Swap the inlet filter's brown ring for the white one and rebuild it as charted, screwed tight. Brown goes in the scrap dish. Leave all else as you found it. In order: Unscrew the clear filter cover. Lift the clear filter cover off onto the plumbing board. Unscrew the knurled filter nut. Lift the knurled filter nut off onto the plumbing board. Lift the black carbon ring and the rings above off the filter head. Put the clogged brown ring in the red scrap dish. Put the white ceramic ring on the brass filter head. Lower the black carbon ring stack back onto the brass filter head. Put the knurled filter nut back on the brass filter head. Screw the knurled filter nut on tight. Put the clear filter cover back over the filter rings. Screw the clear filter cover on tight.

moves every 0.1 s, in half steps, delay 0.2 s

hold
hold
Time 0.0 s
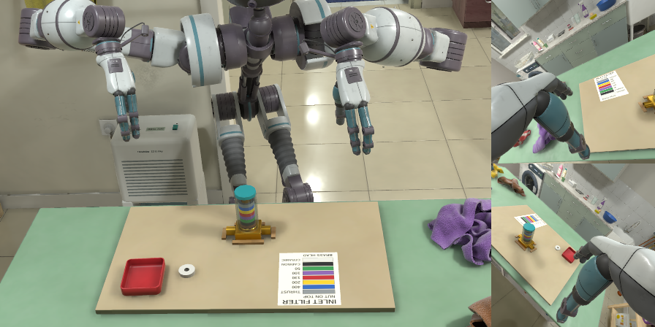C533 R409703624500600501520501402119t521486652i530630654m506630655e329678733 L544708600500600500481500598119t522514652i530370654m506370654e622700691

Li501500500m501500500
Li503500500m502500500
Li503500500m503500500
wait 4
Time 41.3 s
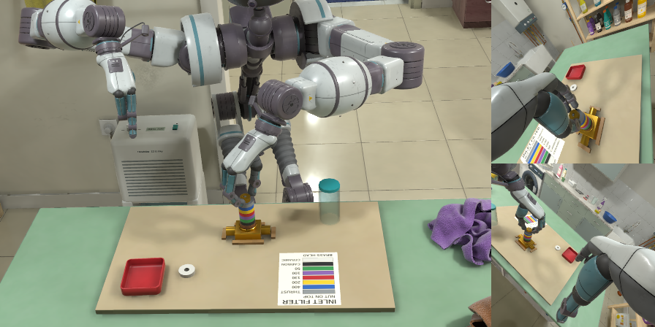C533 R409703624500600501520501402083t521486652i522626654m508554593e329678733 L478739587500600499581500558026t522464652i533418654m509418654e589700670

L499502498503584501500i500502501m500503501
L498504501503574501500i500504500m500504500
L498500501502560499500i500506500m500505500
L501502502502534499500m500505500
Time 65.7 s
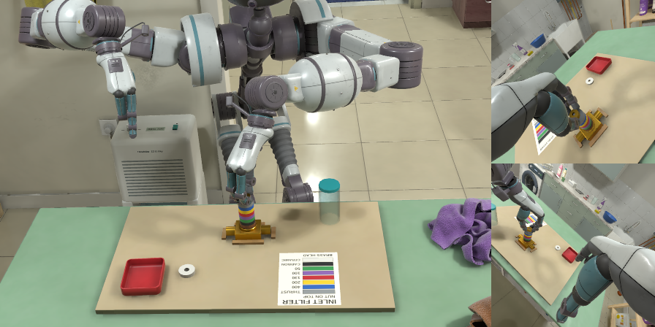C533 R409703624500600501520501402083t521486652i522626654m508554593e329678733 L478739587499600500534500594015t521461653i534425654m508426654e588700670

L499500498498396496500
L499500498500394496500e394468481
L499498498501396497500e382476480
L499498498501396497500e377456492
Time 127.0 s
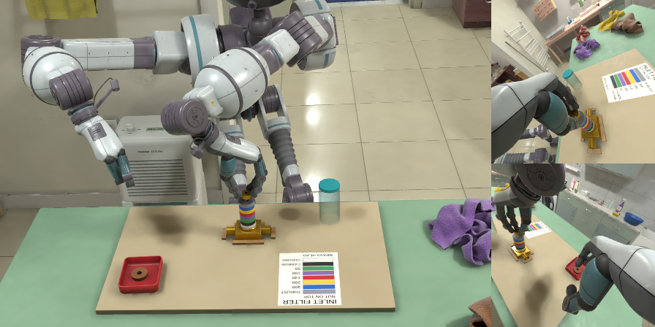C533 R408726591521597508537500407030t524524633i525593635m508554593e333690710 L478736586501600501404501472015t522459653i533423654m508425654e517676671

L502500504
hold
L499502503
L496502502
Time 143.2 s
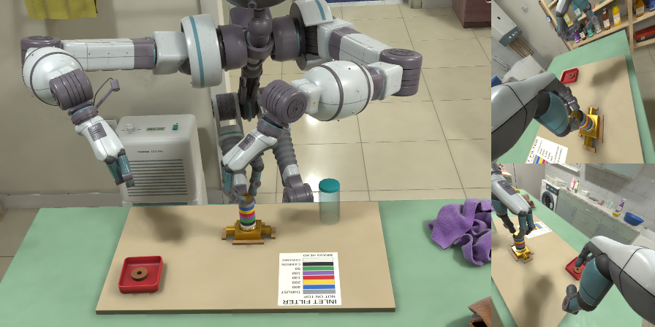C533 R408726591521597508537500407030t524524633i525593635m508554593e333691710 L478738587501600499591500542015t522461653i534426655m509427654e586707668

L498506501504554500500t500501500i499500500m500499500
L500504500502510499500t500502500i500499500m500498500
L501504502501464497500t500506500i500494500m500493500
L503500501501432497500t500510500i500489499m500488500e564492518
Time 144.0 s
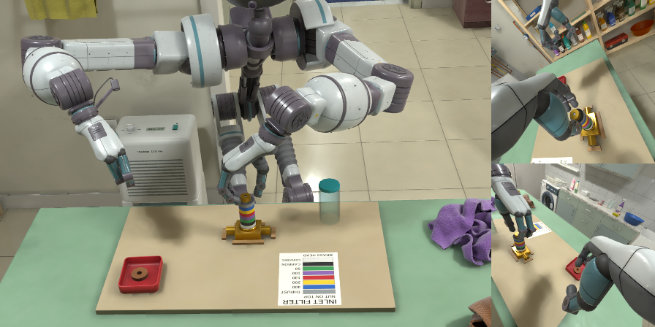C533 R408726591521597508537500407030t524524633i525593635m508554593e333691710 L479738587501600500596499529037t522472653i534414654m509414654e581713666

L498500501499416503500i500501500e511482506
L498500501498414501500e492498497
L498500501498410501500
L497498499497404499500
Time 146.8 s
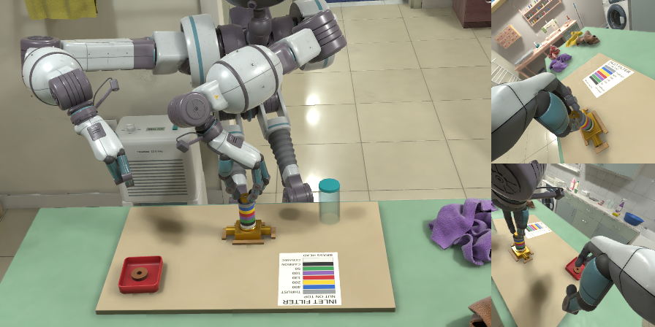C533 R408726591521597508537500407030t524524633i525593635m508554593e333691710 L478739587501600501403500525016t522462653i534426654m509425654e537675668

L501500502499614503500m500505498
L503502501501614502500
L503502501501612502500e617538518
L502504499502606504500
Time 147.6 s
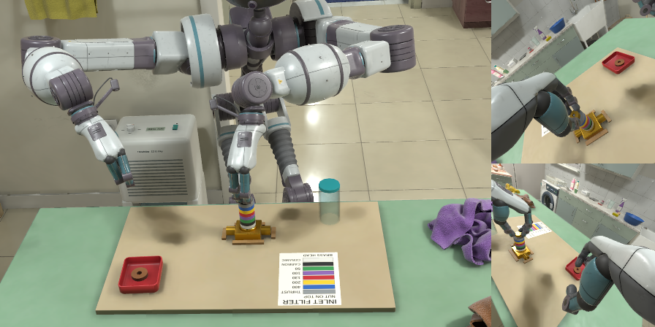C533 R408726591521597508537500407030t524524633i525593635m508554593e333691710 L478738587502600500524500597014t522461652i534427654m509426654e584689671

L502506499503580501500
L502506499503580501500
L501504497503584501500t500496499i499503499m500503499e462582476
L501506497504588503500t500501500i499500500m500501500
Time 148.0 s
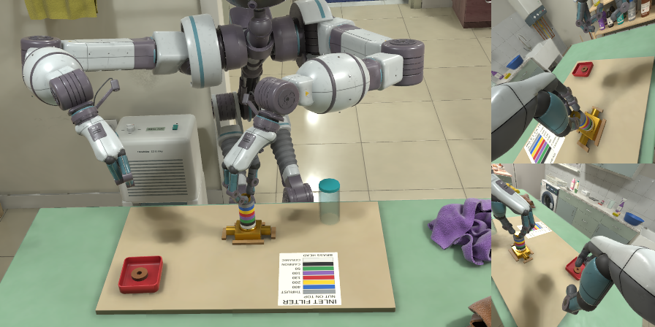C533 R408726591521597508537500407030t524524633i525593635m508554593e333691710 L478738587501600499574500567013t522460652i534427654m509426654e589700670

L501506497503588501500i500499500m500499500
L499506498503578501500t500501500e421534478
L500506500502558499500t500501500i500499500m500498500
L500506500504514498500t500501500m500498500
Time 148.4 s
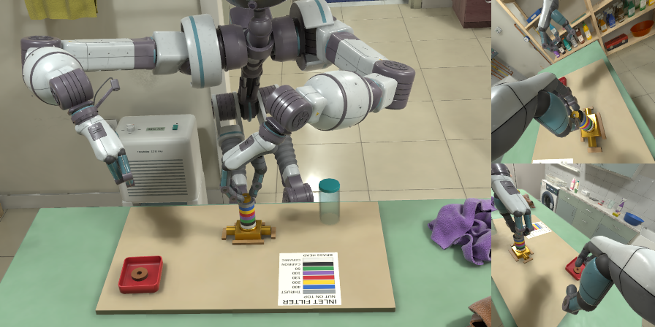C533 R408726591521597508537500407030t524524633i525593635m508554593e333691710 L478738587500600499599500513015t522461652i534426655m509426654e579713665

L500504500504468498500t500505500i500495500m500493500
L503504501502436499500t500510500i500487499m500489500e566492518
L503502501499420498500t500510501m500491501
L501500502498414501500t500505501i500494500
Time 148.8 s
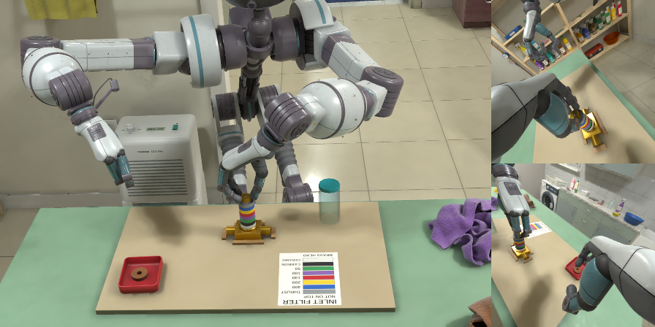C533 R408726591521597508537500407030t524524633i525593635m508554593e333691710 L478739587500600500600500500021t522464652i534423655m509423654e574715664

L496498502498414501500t500500501
L498500501498414501500t500498500e534452517
L498500501498414501500t500498500e515472508
L498500501498414501500e495500498
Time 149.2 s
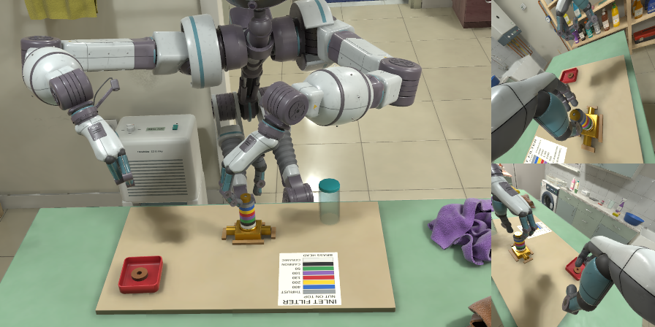C533 R408726591521597508537500407030t524524633i525593635m508554593e333691710 L478739587501600501584499555039t522473653i534413654m509414654e586710668

L498502501498412501500
L499500498497406499500
L497498499499398498500t500498500i500501500m500501500
L498498501499392498500t500499500i499500500e415460478
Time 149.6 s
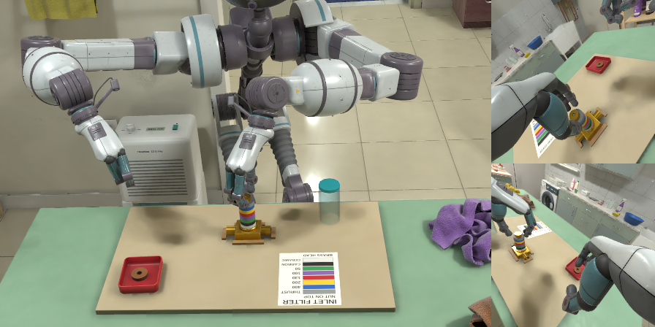C533 R408726591521597508537500407030t524524633i525593635m508554593e333691710 L478739587499600501537499593037t522471653i534413654m509414654e586707669

Re501492502 L497498499498388496500t500495499i499502500m500502499
Re501490502 L497500499500386496500t500499500i500501500m500501500e385440486
L496500502500386496500i500499500e373408498
L500498500500386496500t500496500i500501500m500502500e367418503
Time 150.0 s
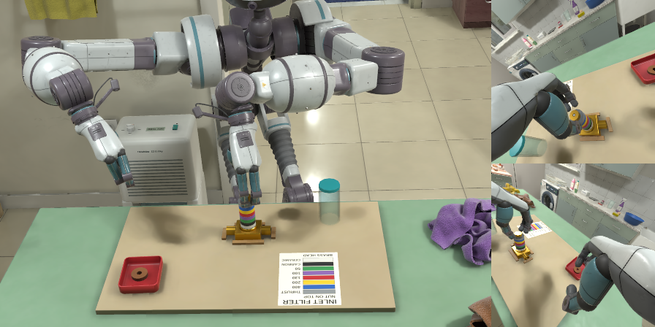C533 R408726591521597509537500407030t524524633i525593635m508554593e333691710 L478739587498600501464499593034t522469653i533414654m509415654e572700665

L502496499500386496500t499500500i500501500m500501500e368464500
L500500500500394496500t500497500i500504500m500504500e369466509
L500502500502402495500t500496500i500504500m500504500e367450523
L500496500500414496500t500496500i500504500m500505500e368446529
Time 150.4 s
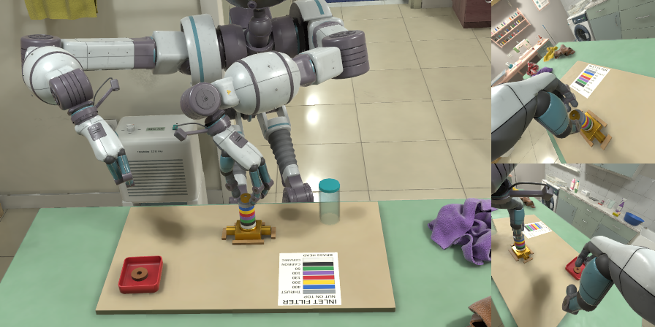C533 R408726591521597508537500407030t524524633i525593635m508554593e333690710 L478739587498600500408498539030t522466653i533415654m509417654e547687664

L499494503501428497500t500496500i500504500m500505500e382464531
L498492501499448498500t500501500i500504500m500505500e410482525
L499494498499474498500i500504500m500499500e452494516
Li500504500
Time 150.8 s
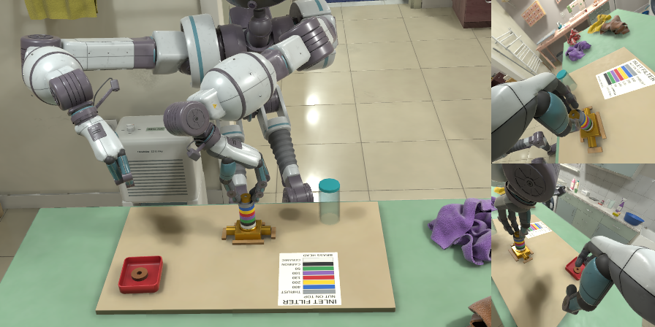C533 R408726591521597508537500407030t524524633i525593635m508554593e333690710 L478739587500600501402500478023t521464653i533420654m509421655e522678669

L502502499500500500500i500505500
Li500505500
Lt500498500i500500499m500501500
L498500501500510500500t501493499i500501499m500503499
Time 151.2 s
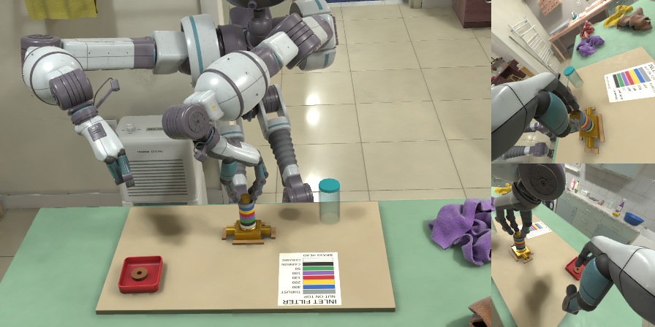C533 R408726591521597508537500407030t524524633i525593635m508554593e333690710 L478739587500600500406500467022t521465653i533425655m509421655e516677670

L500500500500532500500e539482497
L501500502502560499500i499503500m500503499e575482491
L503502501501588502500t500495498i499505499e620494483
L503502501501606502500t500493498m500503499e644518477
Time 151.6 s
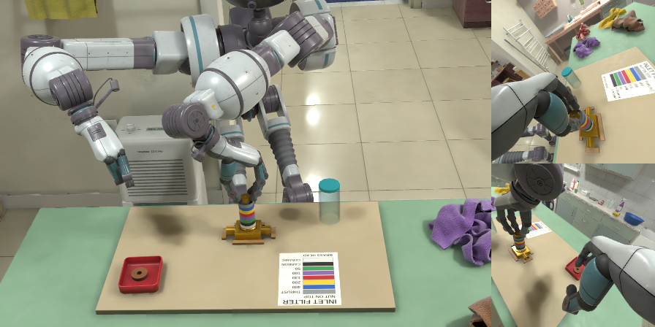C533 R407726591521597508537500407030t524524633i525593635m508554593e333690710 L478739587500600500403500476019t522463653i534424654m509423654e519675670

L503500501499612503500t500492498i499506498e656538479
L500498500499614503500t500490498m500503499
L500500500499614503500t500489497e639520505
L501500502501614502500t500488497i499505498m500504499
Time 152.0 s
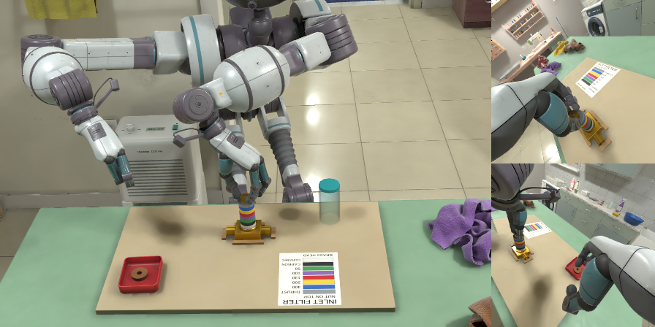C533 R408726591521597508537500407030t524524633i525593635m508554593e333690710 L478739587501600501410500543017t522462653i534426654m509424654e545678667

L503500501501614502500
L504500498502610504500i499506498e619538519
L502502499502606504500m500504498
L502500499500600504500e582548514
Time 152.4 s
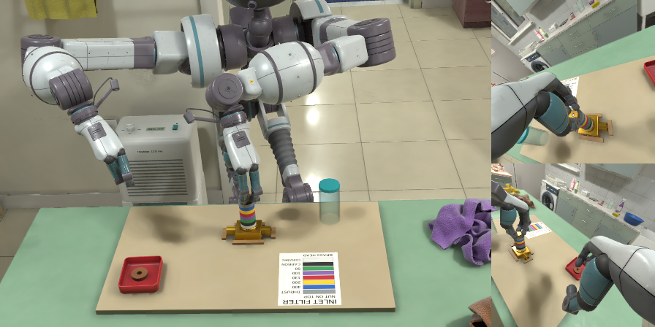C533 R408726591521597508537500407030t524524633i525593635m508554593e333690710 L478739587502600501469500595015t522461653i533426654m509424654e571682669

L502502499500592504500
L502502499502584504500
L501502497502582504500
L501502497501582502500
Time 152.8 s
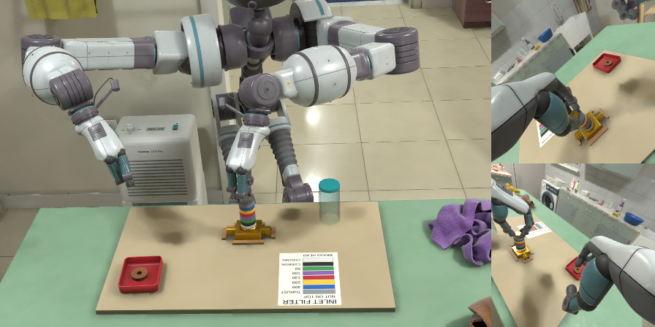C533 R408726591521597508537500407030t524524633i525593635m508554593e333690710 L478739587501600500539500592015t522461653i534427654m509424654e587691671

L501502497501582502500
L501502497503582501500t500495498i500503499m500502499e463574478
L501502497503586501500t500501500i500501500m500501500
L501502497503588501500i500499500m500499500e423556472
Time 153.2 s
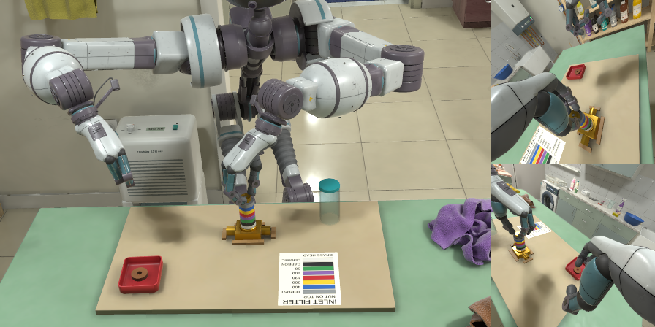C533 R408726591521597508537500407030t524524633i525593635m508554593e333690710 L478739587501600499583500556015t522461653i534427654m509425653e588704669

L499502498503578501500t500501500
L498504501503560501500t500501500i499500500m500498500
L500502500502514499500t500501500i500499500m500498500
L500502500502468499500t500505500i500495500m500495500
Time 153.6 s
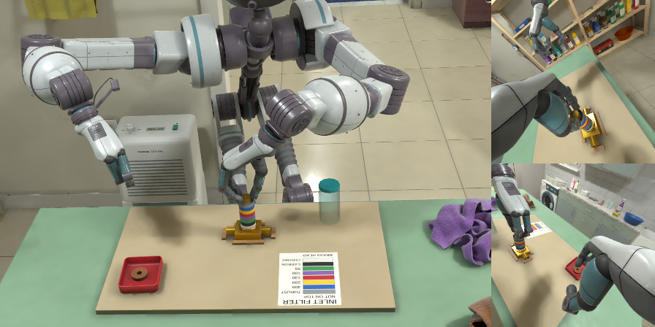C533 R408726591521597508537500407030t524524633i525593635m508554593e333690710 L478739587500600499600500500018t522463653i534425654m509424653e575715664

L503502501502436499500t499508500i500490500m500492501e567494519
L501502502500420500500i500491500m500493501
L501500502498414501500t500503500
L498498501498414501500m500498500e555458523
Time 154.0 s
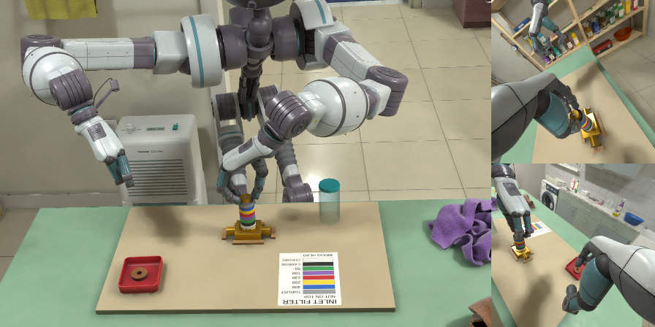C533 R408726591521597508537500407030t524524633i525593635m508554593e333690710 L478739587500600500599500512029t522468653i534420654m509418654e577715665

L498498501498416501500t500499500i500499500
L500500500498416501500e511478506
L500502500498414501500e495504498
L500502500498410501500
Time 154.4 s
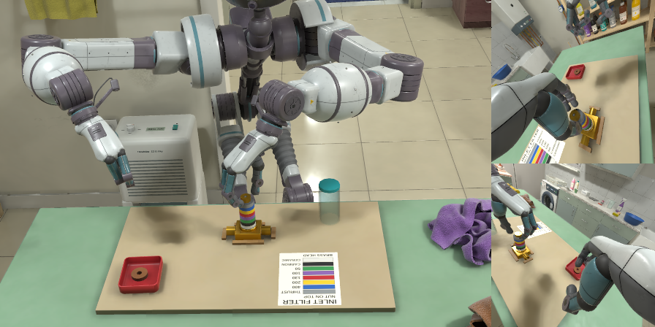C533 R408726591521597508537500407030t524524633i525593635m508554593e333690710 L478739587501600501575499567037t521471653i534414654m509414654e588707669

L497500499499404498500
L496500502499400498500t500499500i500501500m500501500
L498498501498394496500i500499500m501500500e417462479
L499500498498388496500t500496500i500502500m500502500e399462479
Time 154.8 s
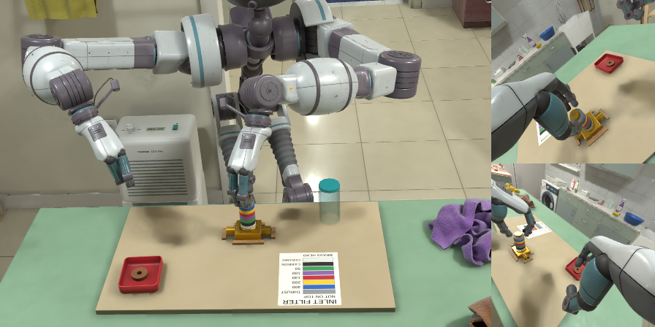C533 R408726591521597508537500407030t524524633i525593635m508554593e333690710 L478739587499600501520499598036t521471653i534414654m509414654e584705668

L497500499498386496500t500498500m500502500e384442484
Re500500500 L498502501500386496500t500498500i500501500e373408498
L500496500500386496500t500494499i499503500m500504499e367416503
L500494500500386496500t500499500i500502500m500502500e363462500
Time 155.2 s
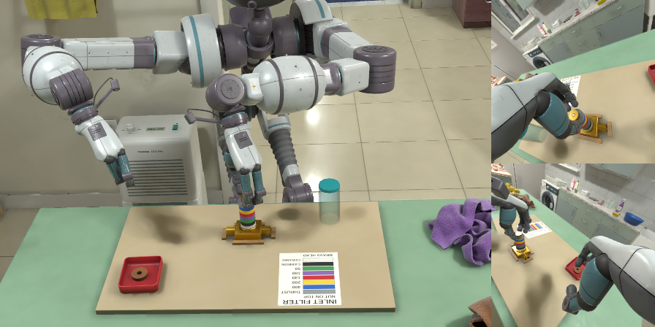C533 R408726591521597508537500407030t524524633i525593635m508554593e333690710 L478739587498600500446499584032t522468653i534415654m509415654e566697664

L498498501501394497500t500497500i500504500m500504500e366468506
L500504500503404496500i500504500m500504501e368452520
L502496499500414496500i500504500m500504500e372448529
L499494503501426497500t500501500i500504500m500505500e380464532
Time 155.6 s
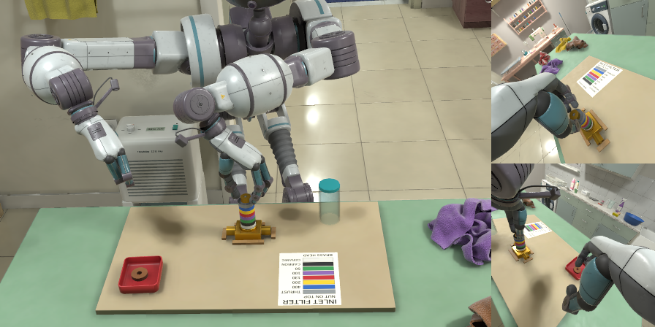C533 R408726591521597508537500407030t524524633i525593635m508554593e333690710 L478740587499600500402499521026t522465653i534418654m509419654e540685664

L498494501499448498500t500502500i500504500m500505500e410482525
L499494498499474498500i500504500m500499500
L500500500500494500500i500505500m500499499
Lt500497500i500501500m500503499
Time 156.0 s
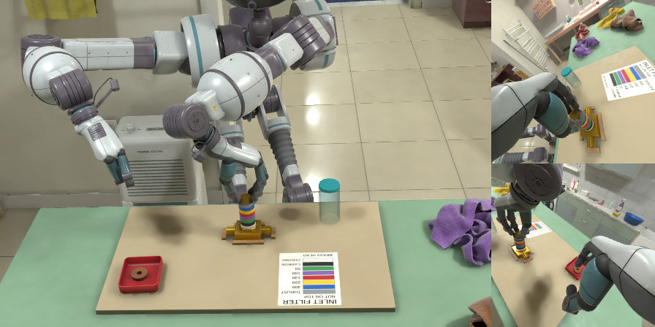C533 R408726591521597508537500407030t524524633i525593635m508554593e333690710 L478739587500600500405500469022t522465653i534423655m509423655e518677670

L500500500t501491499i499503499m500506499
L498500501500508500500t501489498i499503498m500507498
L500500500500530500500t500492498m500504498e531482496
L500502500502556499500t500492498i499505498m499506498e566480495
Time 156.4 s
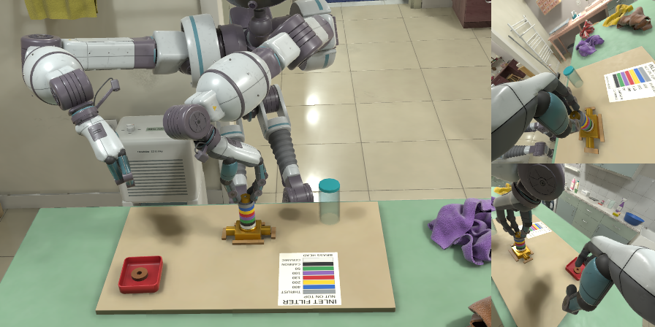C533 R408726591521597508537500407030t524524633i525593635m508554593e333690710 L478739587500600500406500467019t522464653i534425655m509426654e517677670

L503502501500584500500e610490486
L501502502501604502500t500491498i499506499e643514479
L500500500501612502500t500489497i499507498m500505498e656540479
L500500500499614503500t499489497m500505498
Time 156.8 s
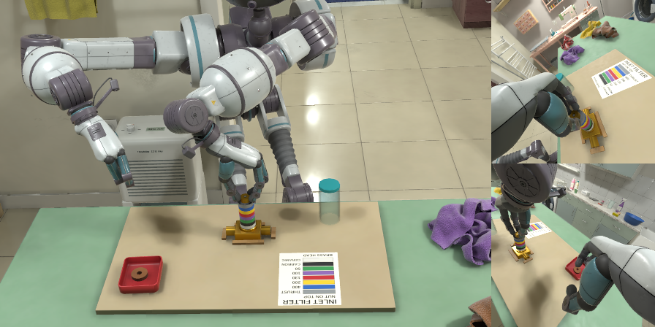C533 R408726591521597508537500407030t524524633i525593635m508554593e333690710 L478739587501600501400501503016t522463653i533425654m509427654e529674669

L500502500499614503500e641522504
L501500502501614502500
L503502501501612502500
L503502501502610504500e617534518
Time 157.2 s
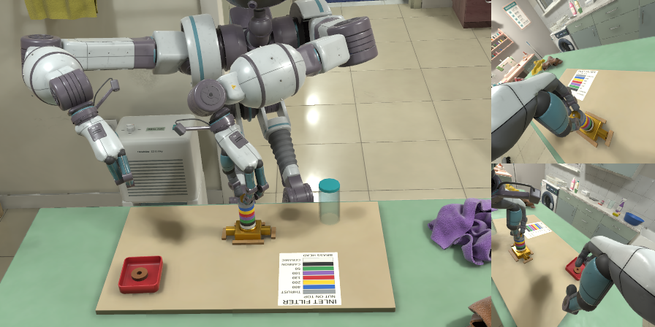C533 R408726591521597508537500407030t524524633i525593635m508554593e333690710 L478739587501600500433501574015t522462653i533426654m509427654e558679667

L503502501502606504500
L503502501502600504500e581552513
L502504499502592504500
L502504499502586504500e541556503
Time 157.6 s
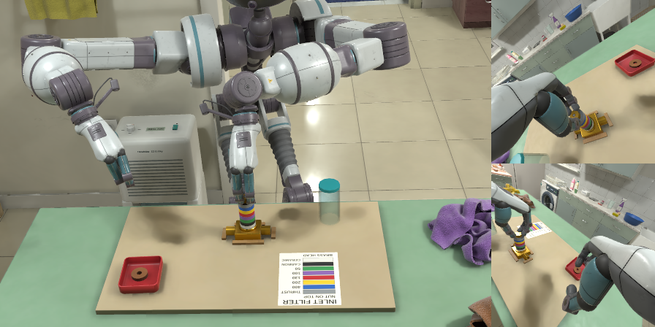C533 R408726591521597508537500407030t524524633i525593635m508554593e333690710 L478739587502600500505500600015t522462653i533426654m509427654e580686670

L502504499502582504500
L502504499502580504500
L502504499503580501500
L501504497503582501500t500495499i500503499m500503499e465578477
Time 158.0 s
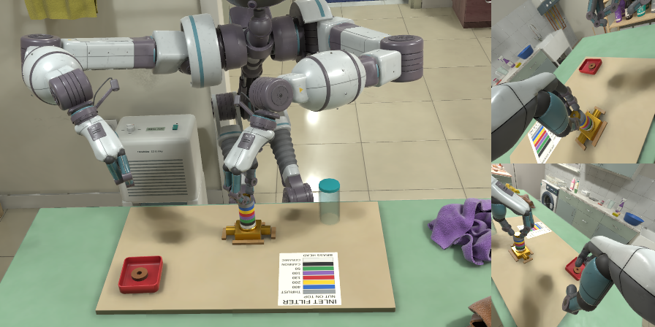C533 R408726591521597508537500407030t524524633i525593635m508554593e333690710 L478738587501600499563500578014t522461652i533426654m509427654e589697671

L501504497503586501500t500499500i500501500m500501500
L502506499503588501500t500501500i500499500m500499500e424558470
L499504498503580501500t500501500m500499500
L500506500504562500500t500502500i499499500m500498500
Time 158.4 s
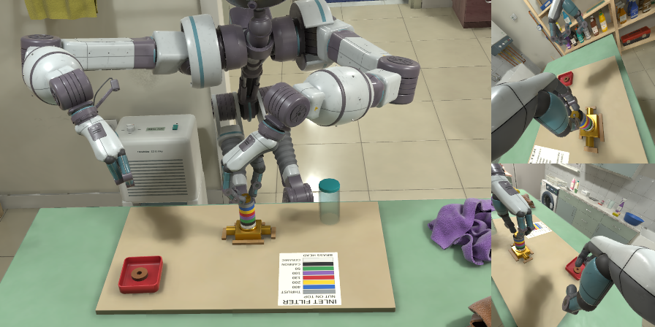C533 R408726591521597508537500407030t524524633i525593635m508554593e333690710 L478738587500600499595500530014t522461652i534426654m509427654e583711667

L500504500504518498500m500498500
L500504500501472497500t500505500i500496500m500495500
L503502501501436497500t500510500i500490500m500488500
L501500502500420500500i500488499e575484524
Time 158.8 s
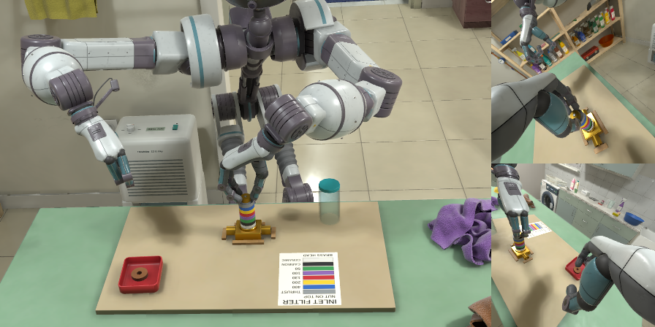C533 R408726591521597508537500407030t524524633i525593635m508554593e333690710 L478739587499600500600501490019t522464653i533424654m509425654e571715663

L500500500498414501500t500504500i500493500
L498500501498414501500t500499500i500499500
L498500501498414501500i500501501e537450518
L498500501498414501500e518472509
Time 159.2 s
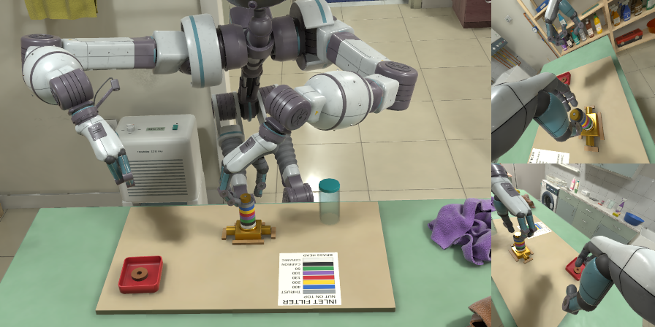C533 R408726591521597508537500407030t524524633i525593635m508554593e333690710 L479739587501600500592499540039t522473653i533412654m509414654e584712667

L498498501498414501500e495500498
L498502501498412501500
L499500498497406499500
L497500499497400499500t500500501i500502500
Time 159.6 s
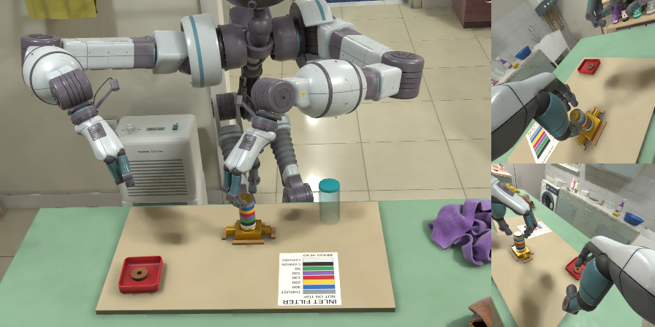C533 R408726591521597508537500407030t524524633i525593635m508554593e333690710 L478739587500600501553499585037t522471653i533413655m509413654e588707669

L496498502499394498500t500497501i500503500m500503501e420460480
L498500501499388498500t500498500m500501500
L497498499498386496500e386444483
L497502499500386496500t499499500i500501500m500501500e372408496
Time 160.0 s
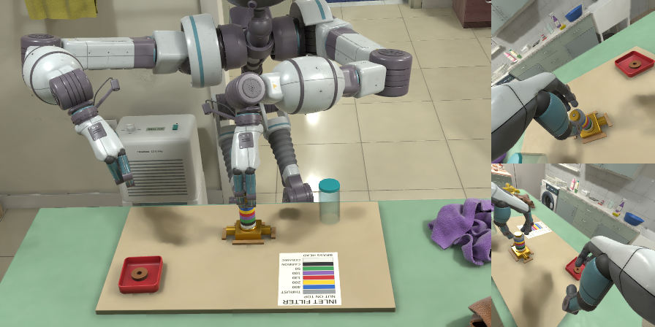C533 R408726591521597508537500407030t524524633i525593635m508554593e333690710 L478739587499600501486499599036t522471653i533415655m509414654e577702666

L497496499500386496500t500494499i500503499m500503499e364410502
L500494500500386496500t500499500i500501500m500502500e363456500
L500500500500392496500t500497500i500504500m500504500e367466508
L500502500500400496500t500497500i500504500e368452520
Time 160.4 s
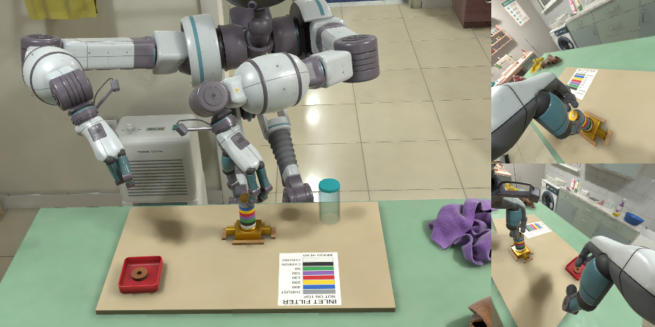C533 R408726591521597509537500407030t524524633i525593635m508554593e333690710 L478739587499600501419499558031t522467653i533417655m509416654e554688664

L500496500500412496500i500505500m500504500e370446530
L499494503499426498500t500497500i500505500m501504500e384460530
L498492501499446498500t500501500i500505500m501505500e406478526
L499496498499472498500i500502500m500499500e445494515
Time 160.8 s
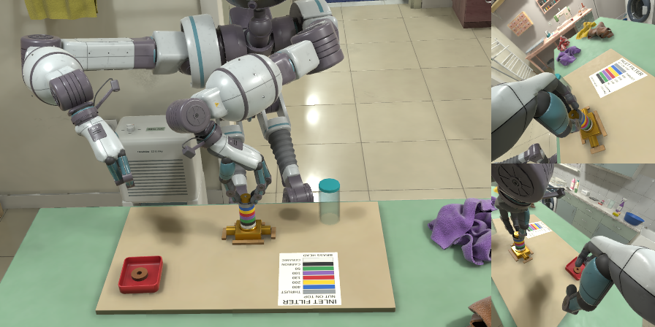C533 R408726591521597509537500407030t524524633i525593635m508554593e333690710 L478740587500600501400500491023t522464653i533422655m509420654e528680667

Lt500495499m499502498
Lt501490498i499503498m499504498
L501500502500500500500t500493499m500503499
Lt500496499i500502499
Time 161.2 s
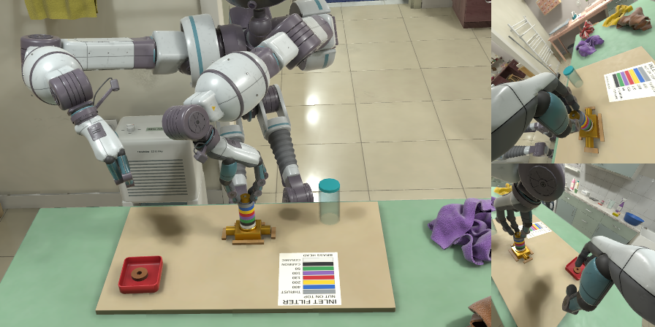C533 R408726591521597508537500407030t524524633i525593635m508554593e333690710 L478739587500600500406500467021t521464653i534424655m509421654e516677670

Lt500495499i500503500
L500500500500506500500t501490497i499505499m500503499
L500500500500528500500t502482495i499508498m500507498e533488495
L501500502500554500500t502476492i498512496m499510496e571482491
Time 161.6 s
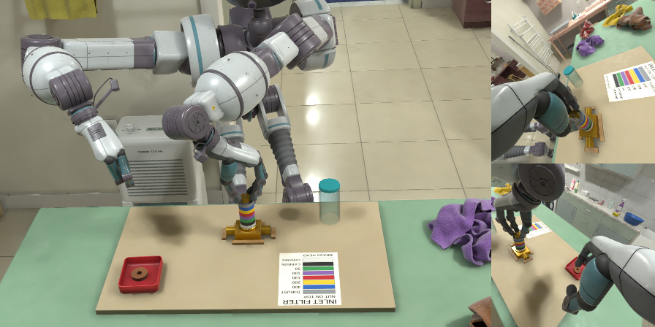C533 R408726591521597508537500407030t524524633i525593635m508554593e333690710 L478739587500600500406500467018t522463653i534425654m509423653e516677670

L503502501501582502500t502474490i498513495m499511495e610488486
L503502501501602502500t502472490i498513495m499512495e641512480
L503500501501612502500e653536479
L502500499499614503500e648530490
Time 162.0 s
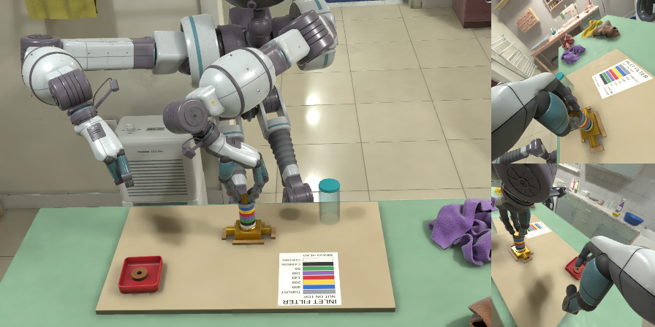C533 R407726591521597508537500407030t524524633i525593635m508554593e333690710 L478739587500600501400500501014t523460652i534427654m508425653e528674669

L502502499499614503500t501474490e642526502
L502502499501614502500
L502502499501614502500
L502502499499612503500e619536517
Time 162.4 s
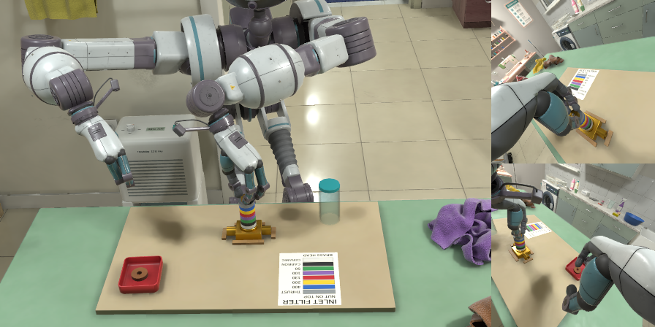C533 R408726591521597508537500407030t524524633i525593635m508554593e333690710 L478739587501600500431500572013t523459652i534427654m508425653e557680667

L502502499500608504500e606540519
L502502499502602504500
L502504499502594504500
Re500502500 L501510497502586504500t503479492i497512496m500513494e544558504
